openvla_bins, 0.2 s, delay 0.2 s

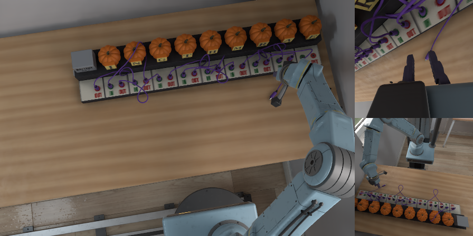R 336 -145 1125, -11 -15 98, 98 17 14, 28. Base. Camera 1200, 0 -15 -99

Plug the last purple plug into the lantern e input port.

138 138 128 85 117 154 118 128 128 128
